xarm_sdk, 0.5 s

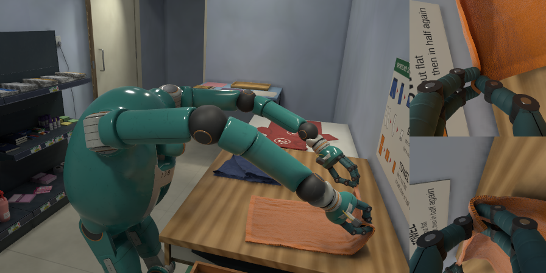R 774 -115 961, 70 43 -57, -49 -29 -82, 0, tips 0 -5 146, 12 5 147, -12 5 146. L 769 135 965, 71 -43 -56, -48 30 -83, 0, tips 0 6 146, 12 -5 147, -12 -3 145. Base. Camera 562 -996 1476, -26 91 -33, 96 29 3
right.set_servo_cartesian([774.2, -115.3, 961.2, -124.8, 0.7, -58.8])
right.set_gripper_position(0)
right.move_thumb(0.0, -4.6, 145.8)
right.move_index(11.5, 5.3, 147.4)
right.move_middle(-11.5, 4.8, 146.3)
left.set_servo_cartesian([768.7, 134.7, 965.5, -124.2, 0.1, -121.5])
left.set_gripper_position(0)
left.move_thumb(0.0, 6.0, 146.3)
left.move_index(11.5, -5.4, 147.0)
left.move_middle(-11.5, -3.0, 145.3)
base.move(0.0, 0.0, 0.0)

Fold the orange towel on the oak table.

right.set_servo_cartesian([796.3, -114.7, 930.7, -125.6, 0.6, -61.2])
right.move_thumb(0.0, 21.7, 129.1)
right.move_index(11.5, -16.7, 135.4)
right.move_middle(-11.5, -14.4, 135.9)
left.set_servo_cartesian([788.7, 135.2, 936.2, -125.6, 0.3, -118.7])
left.move_thumb(0.0, -21.5, 128.9)
left.move_index(11.5, 16.2, 135.3)
left.move_middle(-11.5, 12.8, 136.5)
base.move(-0.2, 0.0, 0.0)
